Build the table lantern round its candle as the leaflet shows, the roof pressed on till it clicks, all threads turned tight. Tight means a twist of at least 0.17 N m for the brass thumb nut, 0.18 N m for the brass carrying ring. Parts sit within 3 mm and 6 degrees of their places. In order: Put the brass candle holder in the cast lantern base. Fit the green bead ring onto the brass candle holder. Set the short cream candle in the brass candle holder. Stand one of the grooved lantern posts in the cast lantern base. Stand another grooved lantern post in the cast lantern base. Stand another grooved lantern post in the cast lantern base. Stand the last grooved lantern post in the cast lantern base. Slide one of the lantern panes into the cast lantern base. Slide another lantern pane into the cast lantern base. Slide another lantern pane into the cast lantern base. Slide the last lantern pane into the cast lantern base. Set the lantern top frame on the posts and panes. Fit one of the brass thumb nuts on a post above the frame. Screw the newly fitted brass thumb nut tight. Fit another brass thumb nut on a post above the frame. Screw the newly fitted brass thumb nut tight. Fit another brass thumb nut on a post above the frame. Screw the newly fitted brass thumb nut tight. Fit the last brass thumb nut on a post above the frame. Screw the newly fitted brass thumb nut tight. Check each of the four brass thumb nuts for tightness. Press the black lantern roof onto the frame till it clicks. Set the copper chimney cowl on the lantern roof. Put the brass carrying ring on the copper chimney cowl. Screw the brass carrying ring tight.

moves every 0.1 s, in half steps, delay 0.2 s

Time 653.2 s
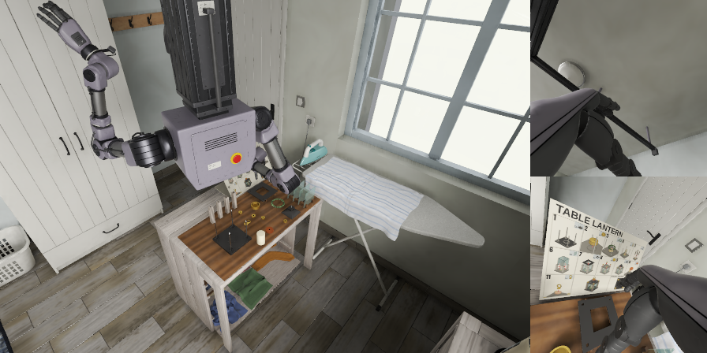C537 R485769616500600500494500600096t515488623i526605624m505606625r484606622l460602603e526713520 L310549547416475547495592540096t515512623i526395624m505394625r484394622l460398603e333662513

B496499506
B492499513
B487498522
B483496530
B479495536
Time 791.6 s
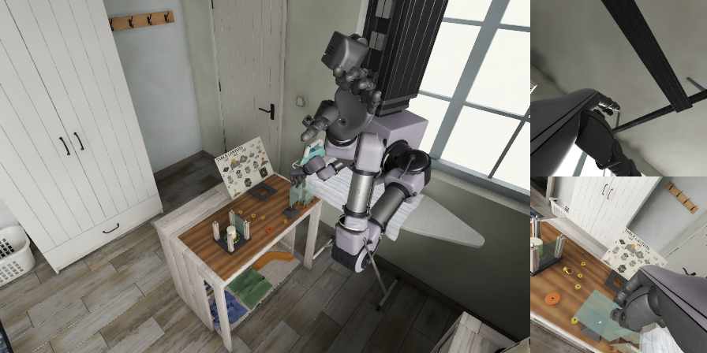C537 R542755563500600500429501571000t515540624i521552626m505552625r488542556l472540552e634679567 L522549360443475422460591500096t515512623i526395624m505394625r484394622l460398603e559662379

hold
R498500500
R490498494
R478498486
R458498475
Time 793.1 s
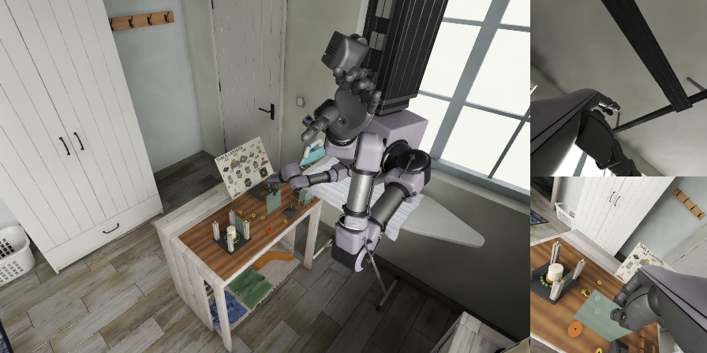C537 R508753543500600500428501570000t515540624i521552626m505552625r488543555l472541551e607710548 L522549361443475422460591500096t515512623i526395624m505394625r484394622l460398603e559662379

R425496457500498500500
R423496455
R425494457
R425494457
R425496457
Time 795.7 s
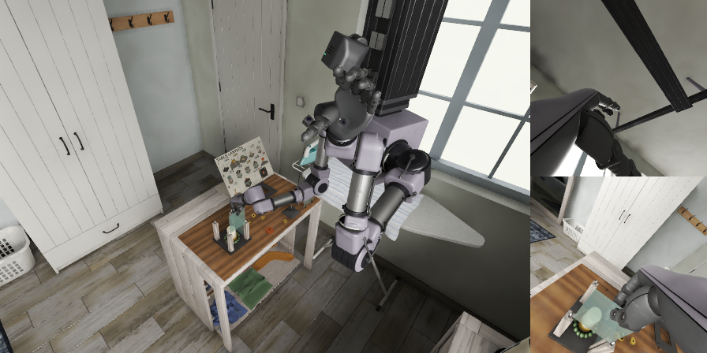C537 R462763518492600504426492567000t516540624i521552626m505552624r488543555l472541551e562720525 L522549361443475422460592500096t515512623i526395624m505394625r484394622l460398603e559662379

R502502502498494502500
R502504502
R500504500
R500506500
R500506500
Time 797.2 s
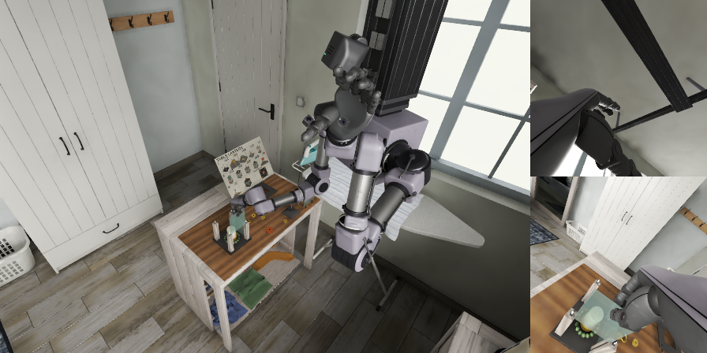C537 R463765518491600503425492565000t515540624i521552626m505552624r488543555l472541551e563721527 L522549361443475422460592500096t515512623i526395624m505394625r484394622l460398603e559662379

R500546500
R500558500
R500566500
R500568500
R500566500
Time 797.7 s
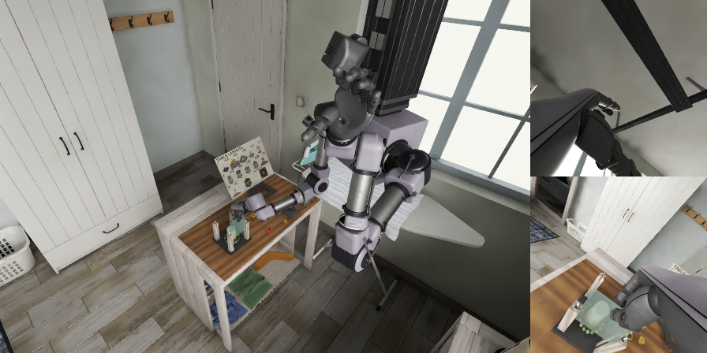C537 R463777518491600503425492565000t515540624i521552626m505552624r488543555l472541551e563721527 L522549361443475422460592500096t515512623i526395624m505394625r484394622l460398603e559662379

R500556500
R500546500
R500530500
R500520500
R500514500
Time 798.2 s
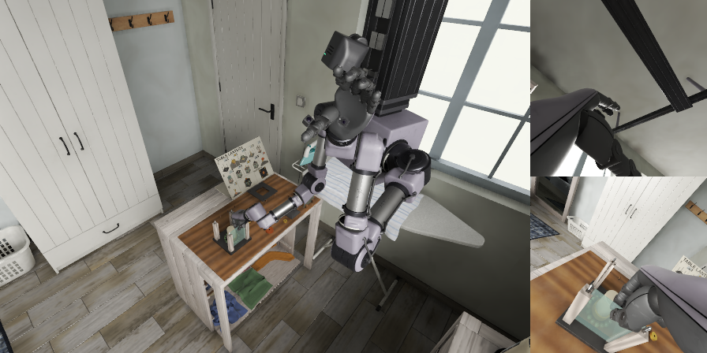C537 R463792518491600503425492565000t515540624i521552626m505552624r488543555l472541551e559720527 L522549361443475422460591500096t515512623i526395624m505394625r484394622l460398603e559662379

R500512500
R500508500
hold
hold
Rt504524489i499484492m500490494
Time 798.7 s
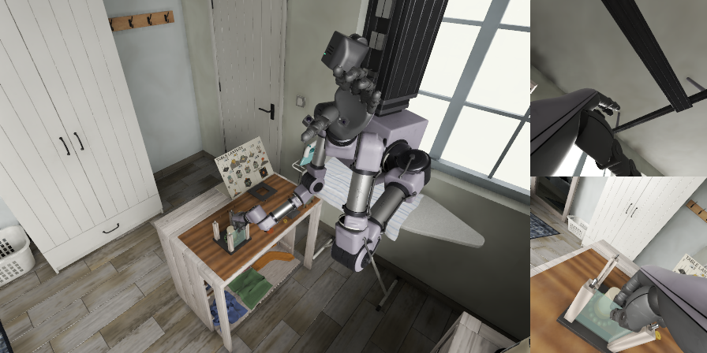C537 R463795518491600503425492565000t515540624i521552626m505552624r488543555l472541551e557720527 L522549361443475422460591500096t515512623i526395624m505394625r484394622l460398603e559662379

Rt501509497i500494498m500497498
Rt500499500i500501500m500501500
hold
Rt500499500i500501500
Rm500501500
Rt500498500i500503500m500503500
Rt500493500i501511500m500508500r500499503l500499502
Rt500491500i501510499m500508500r500497506l501498505
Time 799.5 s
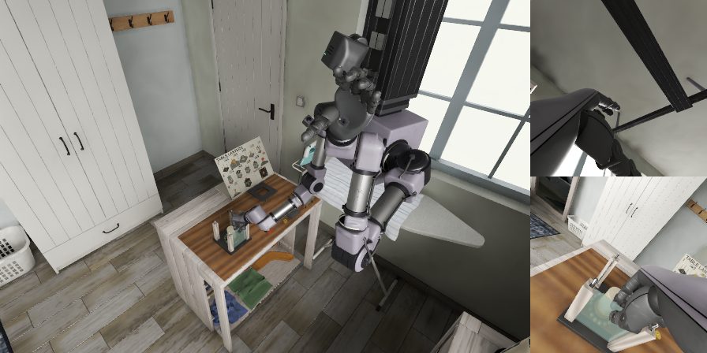C537 R463795518491600503425492565002t515538624i521554626m505554625r488543555l472541551e557720527 L522549361443475422460592500096t515512623i526395624m505394625r484394622l460398603e559662379

Rt500495500i501506499r500498507l501497506
Rt500499500r500498506l501498506
Ri500499500r500499505
Rl500500503
Rr500500502
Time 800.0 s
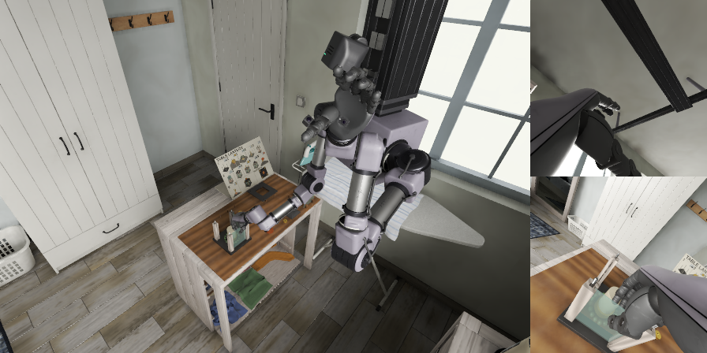C537 R463795518491600503425492565017t515531624i522563625m505562625r489540563l473537557e557720527 L522549361443475422460591500096t515512623i526395624m505394625r484394622l460398603e559662379

R500498500
R500490500
R500480500
R500462500
R500448500
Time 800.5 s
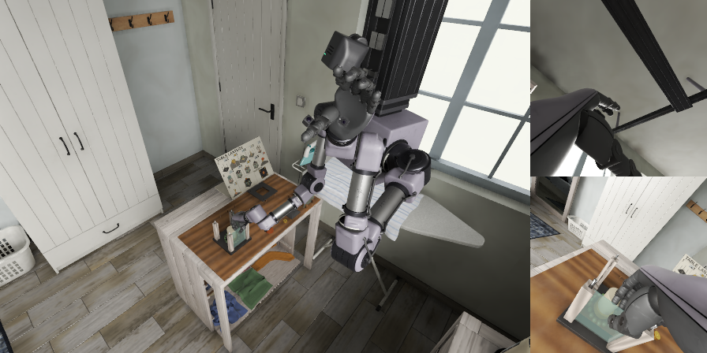C537 R463794518491600503424492565016t515531624i522563625m505562625r489540566l473538560e557720527 L522549361443475422460591500096t515512623i526395624m505394625r484394622l460398603e559662379

R500438500
R500438500
R500452500
R500472500
R500486500
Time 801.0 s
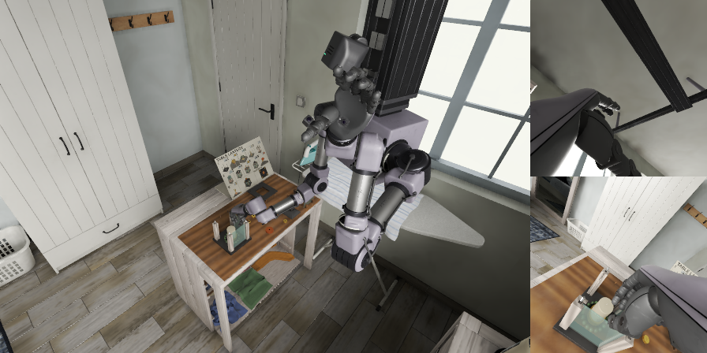C537 R463780518491600502424492565016t515531624i522563625m505562625r489540566l473538560e562721528 L522549361443475422460592500096t515512623i526395624m505394625r484394622l460398603e559662379

hold
hold
hold
B498498496
B495494483
B490488466
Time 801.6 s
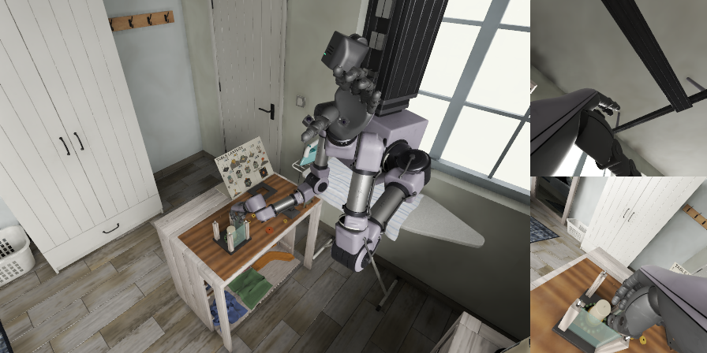C537 R463777518491600502425492565016t515531624i522563625m505562625r489540566l473538560e562721528 L522549361443475422460591500096t515512623i526395624m505394625r484394622l460398603e559662379

B485483450
B482480438
B480478433
B480478434
B482481441
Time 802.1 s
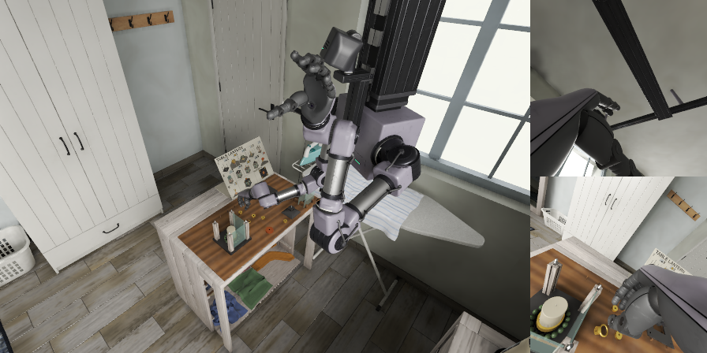C537 R472777550492600504436492576016t515531624i522563625m505562625r489540566l473538560e570721541 L505549385431475432460591507096t515512623i526395624m505394625r484394622l460398603e546662394

B486485452
R500500496 B491489467
B496495484
hold
hold
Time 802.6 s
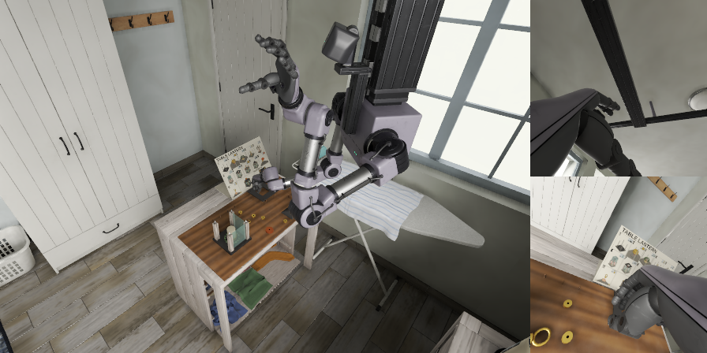C537 R488777583493600505451492587016t515531624i522563625m505562625r489540566l473538560e584721558 L491549414420475445462591514096t515512623i526395624m505394625r484394622l460398603e532662419

hold
hold
hold
R510500504
R524500510500498500500
R548502517498494498500
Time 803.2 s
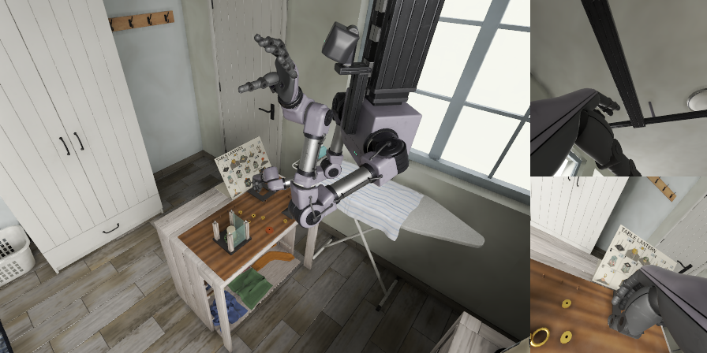C537 R487777582493600505451492587016t515531624i522563625m505562625r489540566l473538560e585721558 L491549414420475446462592514096t515512623i526395624m505394625r484394622l460398603e532662419

R568504525498492498500
R589506532498490498500
R605506538498488496500
R609504542498488496500
R611504542498488496500
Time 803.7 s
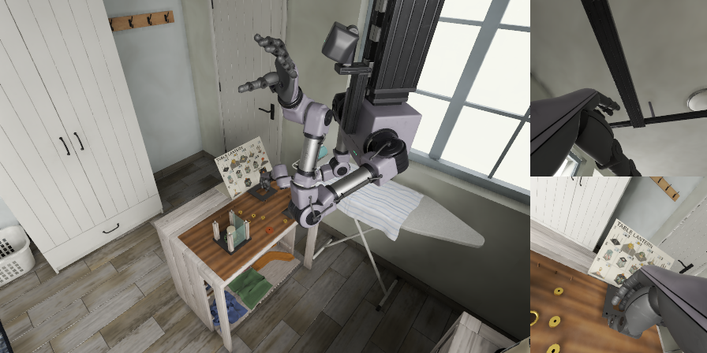C537 R502778587494600504446493584016t515531624i522563625m505562625r489540566l473538560e600721563 L491549414420475446462592514096t515512623i526395624m505394625r484394622l460398603e532662419

R611506540500488496500
R613506542500488496500
R611506542498488498500
R609504542498488498500
R613504540498488496500
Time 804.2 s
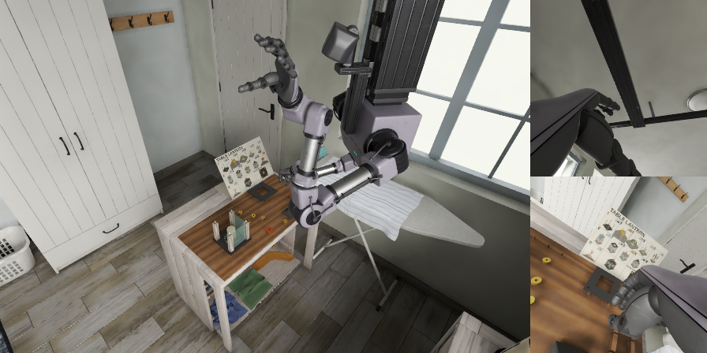C537 R531779598497600502437496577016t515531624i522563625m505562625r489540566l473538560e628712577 L491549414420475446462592514096t515512623i526395624m505394625r484394622l460398603e532662419

R607508538498488496500
R585522532498490496500
R560536523498494498500
R534538511500496498500
R514530504
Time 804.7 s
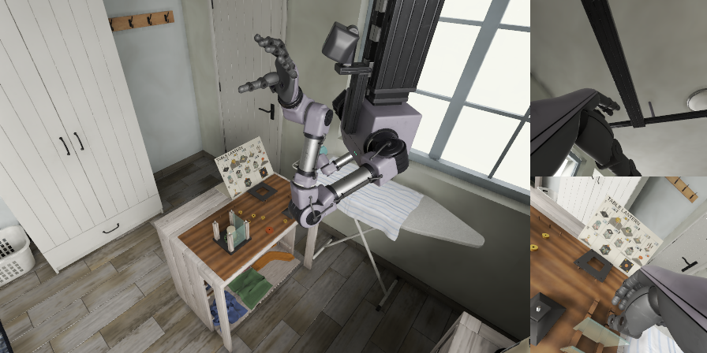C537 R559782608499600500429499570016t515531624i522563625m505562625r489540566l473538560e648694595 L491549414420475446462592514096t515512623i526395624m505394625r484394622l460398603e532662419

R502516500500500500500
hold
hold
hold
hold
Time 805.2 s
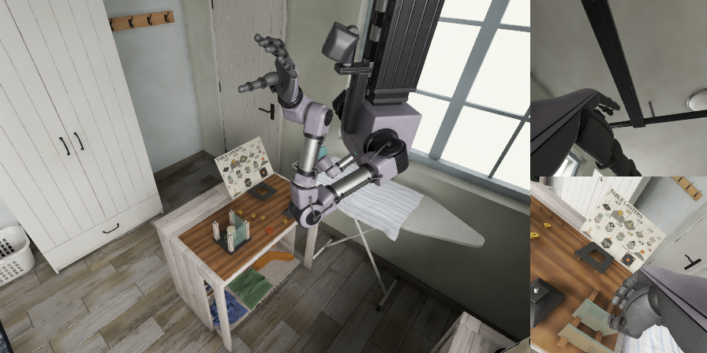C537 R564788610500600500427500569016t515531624i522563625m505562625r489540566l473538560e648693595 L491549414420475446462591514096t515512623i526395624m505394625r484394622l460398603e532662419

hold
R498510502
R498522502
R498538502
R500546500
R500540500
R500524500
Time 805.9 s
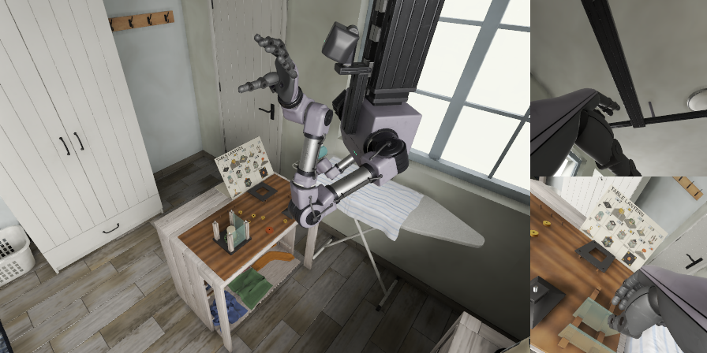C537 R563792610500600500427500569016t515531624i522563625m505562625r489540566l473538560e646695594 L491549414420475446462592514096t515512623i526395624m505394625r484394622l460398603e532662419

hold
hold
R500500500
hold
hold
hold
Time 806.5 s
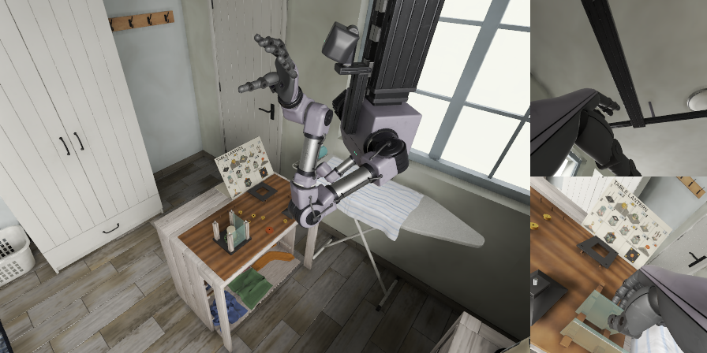C537 R563798610500600500427500569016t515531624i522563625m505562625r489540566l473538560e644698592 L491549414420475446462591514096t515512623i526395624m505394625r484394622l460398603e532662419

Rt500502500i500497500m500498500
Rt500504500i500495500m500496500
hold
Rt500504500i500495500m500496500
Rt500504500i500495500m500496500
Ri500495500m500496500
Rt500504500i499495500m500496500
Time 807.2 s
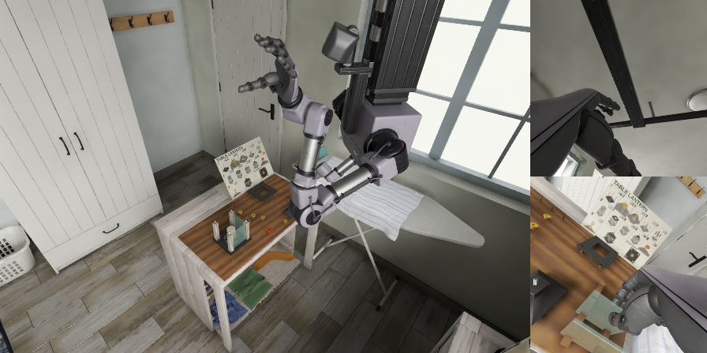C537 R563798610500600500427500569007t515536624i521557625m505558625r489540566l473538560e644698592 L491549414420475446462592514096t515512623i526395624m505394625r484394622l460398603e532662419

Rt500504500m500496500
Rt500499500i500499499m500496500
Rt501512496i499493497m500496498r500500499l500500499
Rt503525489i499487494m500491494r500500497l500500497
Rt505535482i499482492m500487491
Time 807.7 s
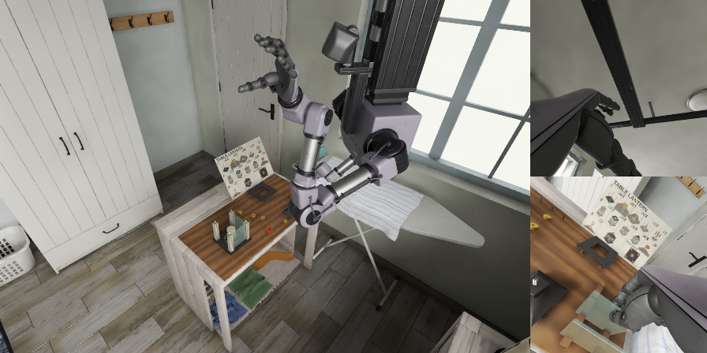C537 R563798610500600500427500569001t515537625i521553626m505553625r489540566l473538560e644698592 L491549414420475446462591514096t515512623i526395624m505394625r484394622l460398603e532662419

R500494500t505532483r500500497
R500482500t505532483i498481491m500486492r500500497l500500498
R500460500l500500498
R500438500r500500497l500500498
R500422500r500501497l500500498
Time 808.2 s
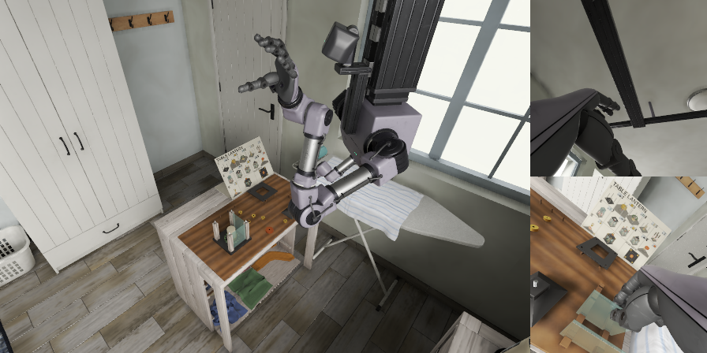C537 R563796610500600500427500569000t515540624i521552625m505552624r489540561l473538556e644698593 L491549414420475446462592514096t515512623i526395624m505394625r484394622l460398603e532662419

R500420500
R500430500r500501498l500501498
R500450500
R500472500r500501498l500501498
hold
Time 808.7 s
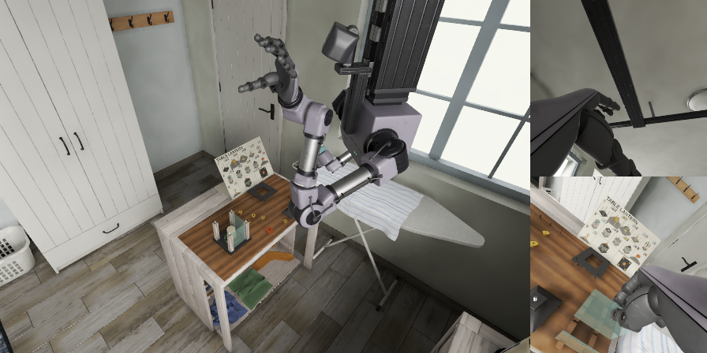C537 R563777610500600500427500569000t515541624i521552625m505552624r488541558l473538553e651688599 L491549414420475446462591514096t515512623i526395624m505394625r484394622l460398603e532662419

hold
Rr500501499l500501499
hold
B501500504
B504500514
B509500528
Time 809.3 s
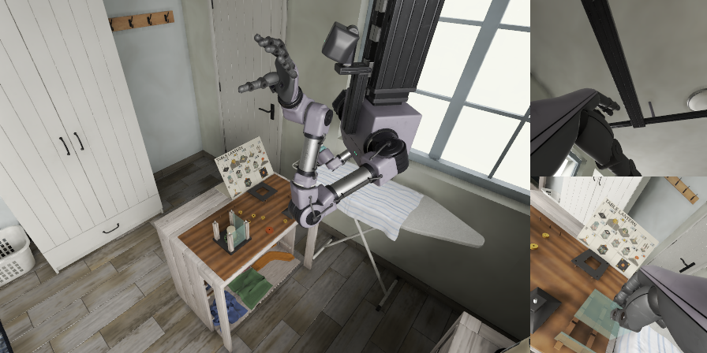C537 R563775610500600500427500569000t515541624i521552625m505552624r488543556l472539551e652686601 L491549414420475446462592514096t515512623i526395624m505394625r484394622l460398603e532662419

B514500543
B518501556
B521501566
B522501571
B523501574
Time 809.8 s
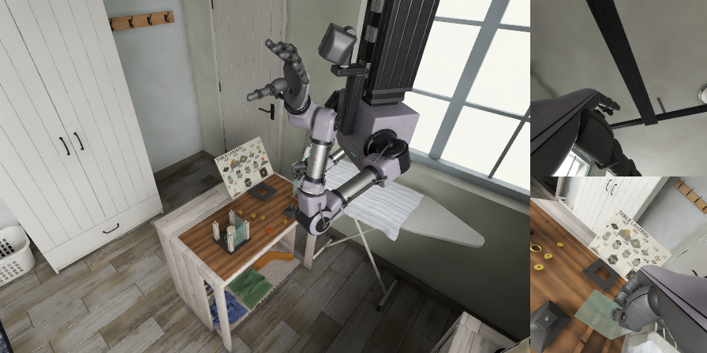C537 R546775603500600500420500560000t515541624i521552625m505552624r488543555l472540551e635686605 L498549400427475437461592509096t515512623i526395624m505394625r484394622l460398603e538662410

B523501574
B522501571
B519501561
B516501552
B512500539
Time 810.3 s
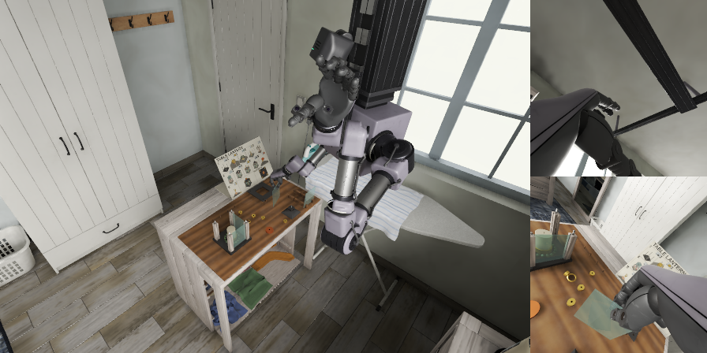C537 R513775581500600500407500536000t515541624i521552625m505553624r488543555l472540551e598686606 L520549372446475420460591498096t515512623i526395624m505394625r484394622l460398603e556662392

B508500525
hold
hold
hold
hold
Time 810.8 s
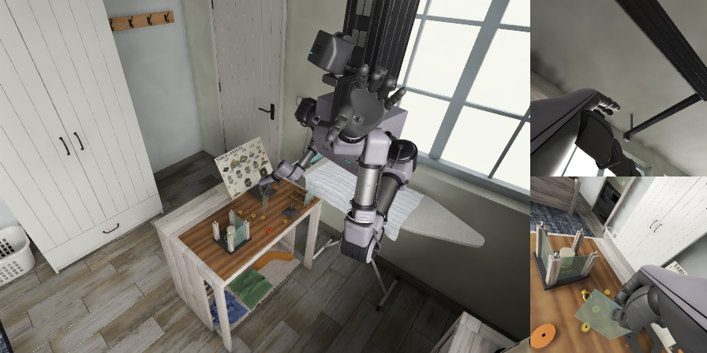C537 R499775567500600500403500524000t515541624i521552625m505553624r488543555l472540551e581686603 L533549361457475414460591493096t515512623i526395624m505394625r484394622l460398603e566662385

hold
R500486500
R498470498
R490450492500494500500t506531484l500501500
R480434482500488500500
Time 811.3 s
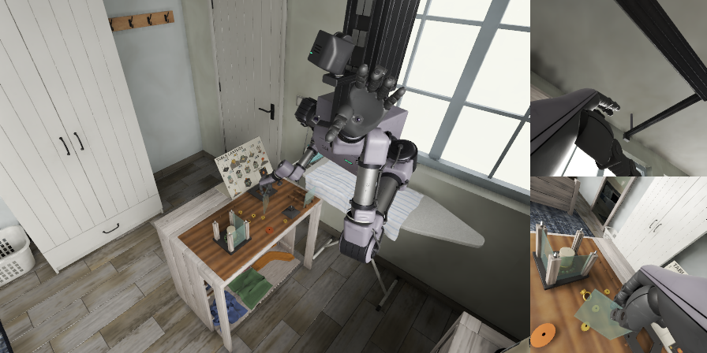C537 R500774568500600500403500525000t515541624i521552625m505552624r488543555l472540551e581685603 L532549361457475414460592493096t515512623i526395624m505394625r484394622l460398603e565662385

R463434469500482500500
R449446457500474500500
R439464447500468500500
R435478443500466500500
R433486439500466500500
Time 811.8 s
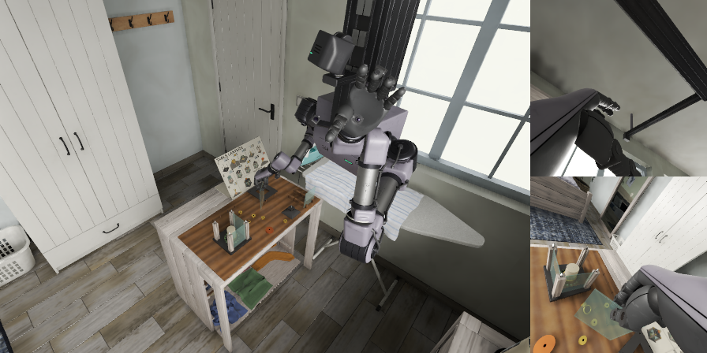C537 R492759561500600500401500512000t515541624i521552625m505552624r488543555l472540551e572680612 L532549361457475414460591493096t515512623i526395624m505394625r484394622l460398603e565662385

R431488441500464500500
R431490441500464500500
R431490441500464500500
R431490437500464500500
R433488441500464500500
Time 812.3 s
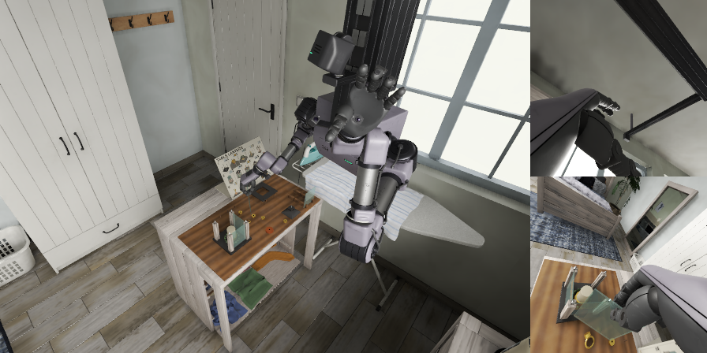C537 R475755546500600500402500480000t515541624i521552625m505552624r488543555l472540551e555690608 L532549361457475413460591493096t515512623i526395624m505394625r484394622l460398603e565662386

R433490441498464500500
R431490441498464502500
R431490439500464502500
R433492441500464500500
R437506445500466500500
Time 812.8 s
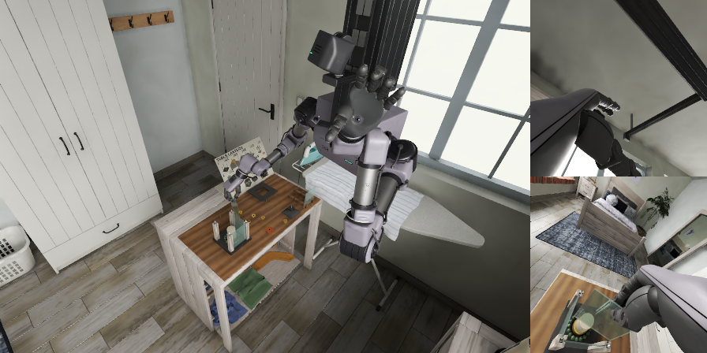C537 R456753530500600500414500448000t515541624i521552625m505552624r488543555l472540551e538701597 L532549361457475413460591493096t515512623i526395624m505394625r484394622l460398603e565662386

R445522455500472500500
R470530473500484500500
R486526488
R498518498500498502500
R500506500
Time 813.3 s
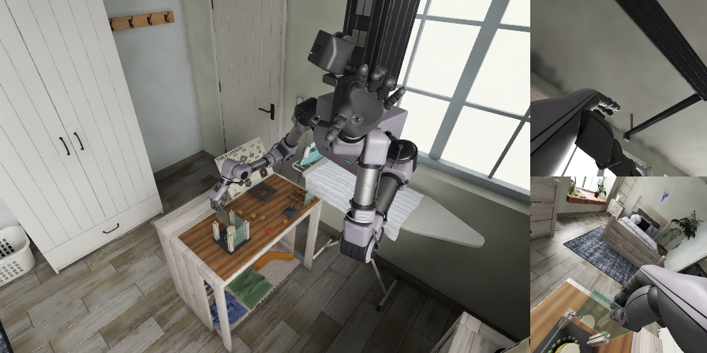C537 R442756517500600500431500428000t515541624i521552625m505552624r488543555l472540551e525710581 L532549361457475414460591493096t515512623i526395624m505394625r484394622l460398603e565662385

hold
hold
hold
R500510500494498500500
R500520502490498502500
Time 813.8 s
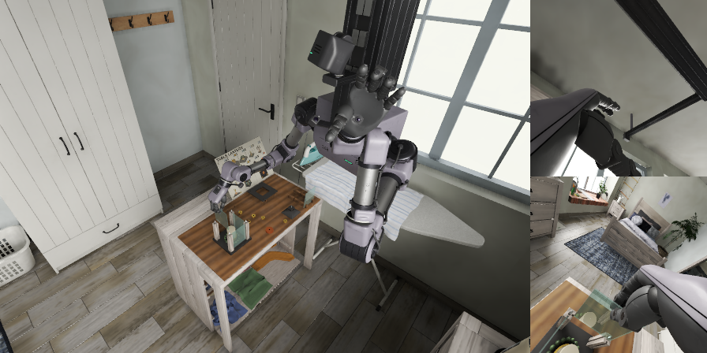C537 R442758517500600500431500427000t515541624i521552625m505552624r488543555l472540551e526711579 L532549361457475414460592493096t515512623i526395624m505394625r484394622l460398603e565662385

R500524502490498502500
R500520500494498502500
R500512500
hold
hold
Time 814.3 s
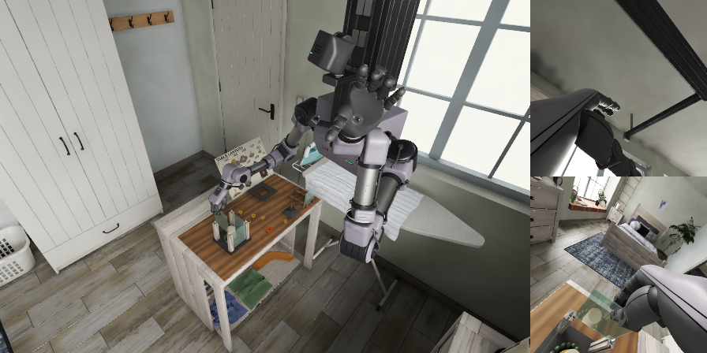C537 R442763517498600494433495426000t515541624i521552625m505552624r488543555l472540551e527710581 L532549361457475414460592493096t515512623i526395624m505394625r484394622l460398603e565662385

hold
R500502500498500500500
hold
R500504502
hold
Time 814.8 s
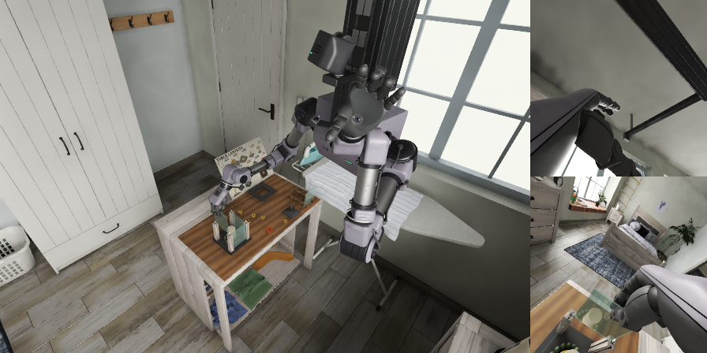C537 R442763517498600493433494426000t515541624i521552625m505552624r488543555l472540551e527710581 L532549361457475414460591493096t515512623i526395624m505394625r484394622l460398603e565662385

R500504500
R500506500
R500506500
R500506500
hold
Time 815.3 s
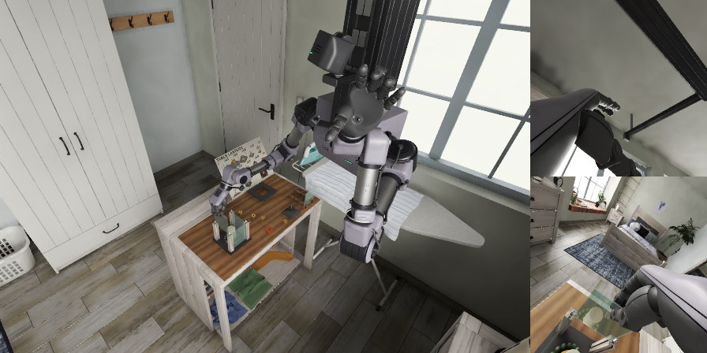C537 R442765517498600493433494426000t515541624i521552625m505552624r488543555l472540551e528710580 L532549361457475414460592493096t515512623i526395624m505394625r484394622l460398603e565662385

hold
hold
R500508500
R500518500
R500534500
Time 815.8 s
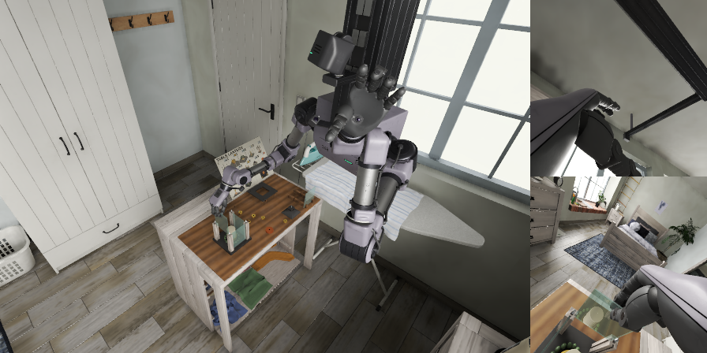C537 R442765517498600493433494426000t515541624i521552625m505552624r488543555l472540551e528711580 L532549361457475414460592493096t515512623i526395624m505394625r484394622l460398603e565662385

R500548500t506531484i498480490m500487493
R500558498
R500566500
R500566500
R500566500
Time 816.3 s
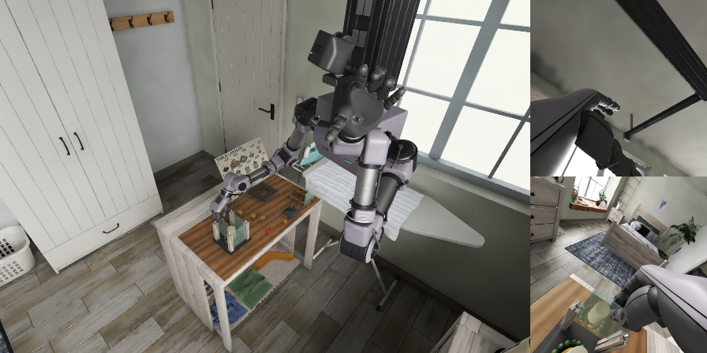C537 R442777517498600493433494426000t515540624i521552625m505552624r488543555l472540551e529713575 L532549361457475414460592493096t515512623i526395624m505394625r484394622l460398603e565662385

R500556498
R500546500
R500530500
R500520502
R500514500
